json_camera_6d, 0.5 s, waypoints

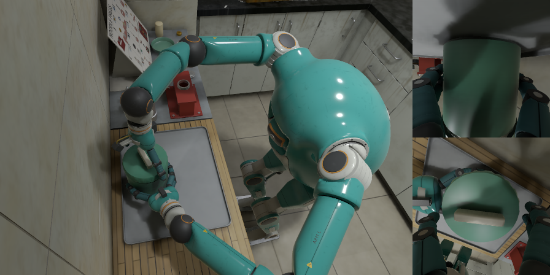R -182 63 838, -8 62 78, -68 -61 42, 126, tips 0 -84 140, 12 82 142, -12 82 141. L -181 129 900, -52 -47 72, -85 37 -37, 121, tips 0 69 146, 12 -68 146, -12 -70 146. Base. Camera 869, 8 -59 -80
{"right": {"position": [-0.182, 0.063, 0.838], "rotation": [-0.731, 0.494, -0.471, -0.677, -0.607, 0.415], "gripper": 0.126, "thumb": [0.000, -0.084, 0.140], "index": [0.012, 0.082, 0.142], "middle": [-0.012, 0.082, 0.141]}, "left": {"position": [-0.181, 0.129, 0.900], "rotation": [0.094, 0.802, 0.590, -0.851, 0.372, -0.371], "gripper": 0.121, "thumb": [0.000, 0.069, 0.146], "index": [0.012, -0.068, 0.146], "middle": [-0.012, -0.070, 0.146]}, "base": [0.000, 0.000, 0.000]}

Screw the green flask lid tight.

{"right": {"position": [-0.183, 0.066, 0.838], "rotation": [0.269, 0.769, -0.580, -0.961, 0.178, -0.210], "gripper": 0.126, "thumb": [0.000, -0.084, 0.140], "index": [0.012, 0.082, 0.142], "middle": [-0.012, 0.082, 0.141]}, "left": {"position": [-0.182, 0.129, 0.900], "rotation": [0.094, 0.801, 0.591, -0.851, 0.373, -0.370], "gripper": 0.106, "thumb": [0.000, 0.031, 0.149], "index": [0.012, -0.036, 0.150], "middle": [-0.012, -0.037, 0.150]}, "base": [0.000, 0.000, 0.000]}
